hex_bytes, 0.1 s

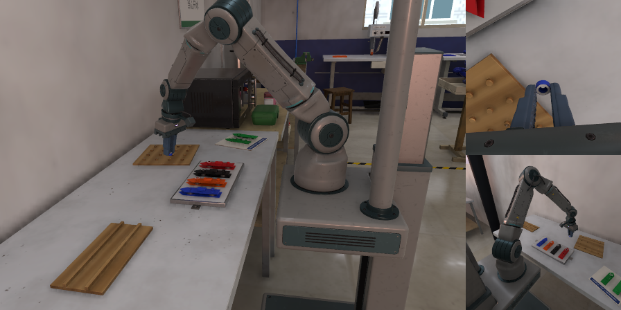R -239 417 1148, -18 98 12, -54 0 -84, 16. Base. Camera 499, -1 36 93, 100 3 0

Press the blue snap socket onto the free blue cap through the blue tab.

9218E87A77D27F572DFFE800800800
